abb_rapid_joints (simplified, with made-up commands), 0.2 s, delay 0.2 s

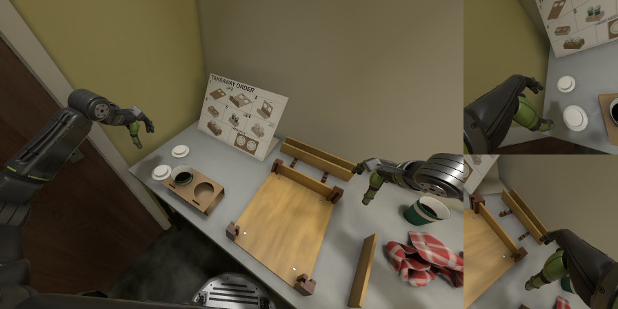R joints 70 88 -78 127 53 -62 60, 414 -374 965, 0 1 -100, 98 -20 -1, 96, tips 15 -9 124, 24 102 125, 6 103 125, -10 40 66, -21 39 59. L joints 47 57 -32 95 56 -76 21, 552 370 990, 0 0 -100, -100 3 0, 73, tips 15 -3 125, 23 -91 126, 6 -91 126, -10 -40 66, -21 -39 60. Torso joints 443. Base. Camera 101 6 1411, 68 5 -74, 8 -100 0
T_ROB_R: MoveAbsJ [69.7,88.3,-78.0,126.8,53.3,-61.8,59.9], v10, fine, tool0;
T_ROB_R: g_MoveTo 96.0;
T_ROB_R: Set_thumb [14.9,-8.7,124.0];
T_ROB_R: Set_index [24.1,101.9,125.0];
T_ROB_R: Set_middle [6.2,102.7,125.4];
T_ROB_R: Set_ring [-10.0,40.4,66.1];
T_ROB_R: Set_little [-21.0,39.1,59.5];
T_ROB_L: MoveAbsJ [47.4,57.0,-32.4,95.1,55.8,-75.9,20.9], v10, fine, tool0;
T_ROB_L: g_MoveTo 72.5;
T_ROB_L: Set_thumb [15.0,-3.4,124.7];
T_ROB_L: Set_index [23.5,-91.1,125.7];
T_ROB_L: Set_middle [6.2,-90.7,125.5];
T_ROB_L: Set_ring [-9.9,-40.1,65.8];
T_ROB_L: Set_little [-21.4,-39.2,59.6];
Set_torso [443.0];
Set_base [0.0,0.0,0.0];

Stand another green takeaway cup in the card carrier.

T_ROB_R: MoveAbsJ [68.9,96.6,-78.3,117.0,59.7,-54.5,51.5], v300, fine, tool0;
T_ROB_R: Set_thumb [14.8,-8.7,124.5];
T_ROB_R: Set_index [24.2,102.5,124.9];
T_ROB_R: Set_middle [6.2,101.7,125.4];
T_ROB_R: Set_ring [-10.1,40.2,65.4];
T_ROB_R: Set_little [-20.7,39.1,58.7];
T_ROB_L: MoveAbsJ [47.6,56.9,-32.4,95.1,55.8,-76.0,20.8], v10, fine, tool0;
T_ROB_L: g_MoveTo 73.0;
T_ROB_L: Set_thumb [15.1,-3.1,124.6];
T_ROB_L: Set_index [23.4,-91.1,125.2];
T_ROB_L: Set_middle [6.2,-90.8,125.7];
T_ROB_L: Set_ring [-10.0,-40.2,65.2];
T_ROB_L: Set_little [-21.2,-39.2,59.7];
Set_torso [442.0];
Set_base [-0.1,0.1,0.0];
